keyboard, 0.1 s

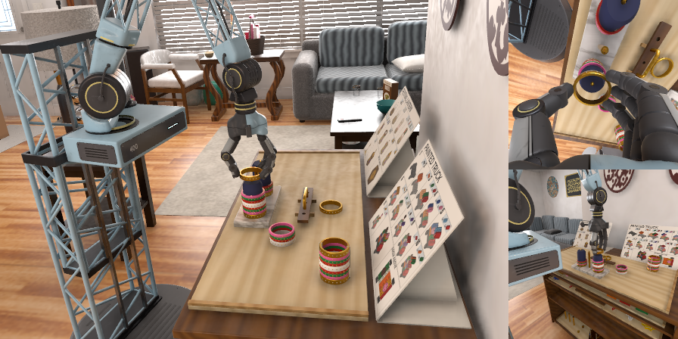R -48 543 1257, 1 100 0, 100 -1 9, 66, tips 0 -47 175, 30 29 177, 0 42 178, -30 30 178. Base. Camera 723, -3 40 92, 100 7 0

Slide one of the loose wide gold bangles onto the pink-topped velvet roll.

> f4 x15
